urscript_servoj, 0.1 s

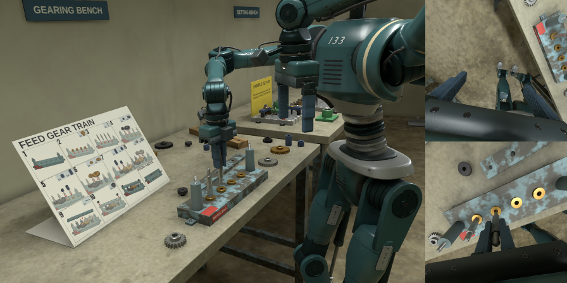R joints 88 17 -101 94 -92 79 -47, 435 -17 121, 0 0 -100, -83 -56 0, 14. L joints -14 129 26 129 -55 73 -132, 324 261 307, 0 0 -100, 0 -100 0, 110. Torso joints 486. Base. Camera 618 923 492, -17 -94 -30, -98 19 -6
servoj([1.5436, 0.2915, -1.7625, 1.6388, -1.6090, 1.3750, -0.8148]) # right
rq_move(224) # right
servoj([-0.2454, 2.2507, 0.4587, 2.2511, -0.9607, 1.2726, -2.3116]) # left
rq_move(0) # left
set_torso([0.486])
set_base([0.000, 0.000, 0.0000])

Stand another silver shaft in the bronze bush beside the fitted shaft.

servoj([1.5197, 0.2881, -1.7782, 1.6309, -1.6334, 1.3533, -0.8143]) # right
rq_move(255) # right
set_base([0.000, 0.000, -0.0001])
